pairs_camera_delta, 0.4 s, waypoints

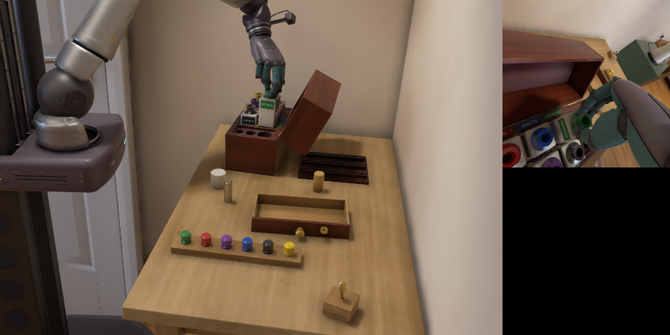R 49 -198 1436, -9 91 40, 43 40 -81, 14, tips 17 32 124, 23 60 125, 6 61 126, -10 43 56, -22 42 51. Base. Camera 667, 3 -89 -45

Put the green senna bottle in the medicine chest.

position x=-1 y=+10 z=+5 rotation rx=+0.0 ry=-0.2 rz=+0.1 grip=-14 thumb thumb_x=+1 thumb_y=+19 thumb_z=-6 index index_x=-1 index_y=-8 index_z=-2 middle middle_x=-1 middle_y=-12 middle_z=-5 ring ring_x=+0 ring_y=+0 ring_z=+0 little little_x=+1 little_y=-1 little_z=+0 | base forward=+0 left=+0 turn_left=+0.0
